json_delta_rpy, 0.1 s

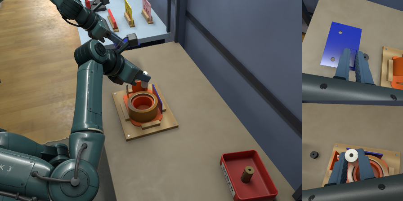R 546 -24 143, 68 26 -69, 36 -93 1, 20. L 528 207 138, 68 -2 -73, 0 -100 2, 12. Base. Camera 391 -605 617, 21 69 -69, 95 -32 -3

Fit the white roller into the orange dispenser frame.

{"right": {"position": {"x": -12.9, "y": 14.3, "z": -0.6}, "rotation": {"roll": 0.0, "pitch": -0.1, "yaw": 0.5}, "grip": 0.00}, "left": {"grip": 0.00}}
